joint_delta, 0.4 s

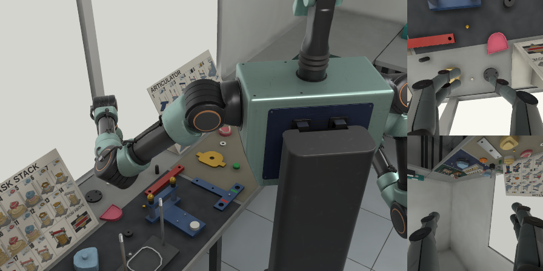R joints -30 9 138 -1 -32 -89, 474 -240 1136, 97 4 -25, -7 99 -12, 126, tips 0 -75 146, 12 74 147, -12 74 147. L joints 9 45 82 45 -93 -58, 446 521 957, 0 -1 -100, -61 79 0, 51, tips 0 34 146, 12 -34 146, -12 -34 146. Torso joints 867. Base. Camera -861 345 2019, 80 -8 -59, -10 -99 0

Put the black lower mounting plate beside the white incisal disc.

R499511499495502516500t500500500 L498500506499498504501t500501499i500500500m500500500 B499526483
